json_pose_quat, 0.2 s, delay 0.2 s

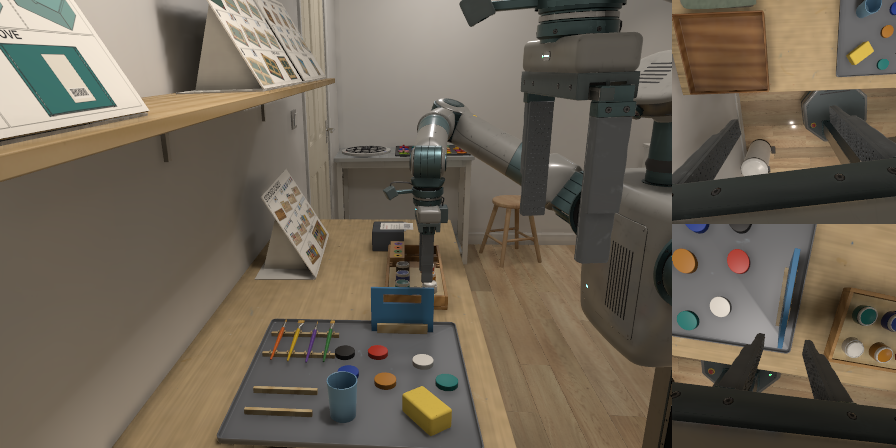R 419 -244 160, 0 -2 -100, -7 -100 2, 55. L 395 395 476, 0 0 -100, 0 -100 0, 128. Base. Camera 594 861 627, 3 -95 -30, -100 -2 -4
{"right": {"position": [0.419, -0.244, 0.160], "rotation": [0.008, 0.999, -0.033, 0.002], "gripper": 0.055}, "left": {"position": [0.395, 0.395, 0.476], "rotation": [0.000, -1.000, 0.000, 0.001], "gripper": 0.128}, "base": [0.000, 0.000, 0.000]}

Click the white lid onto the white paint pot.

{"right": {"position": [0.441, -0.117, 0.126], "rotation": [0.000, 1.000, -0.024, 0.001]}, "left": {"position": [0.395, 0.396, 0.476]}}
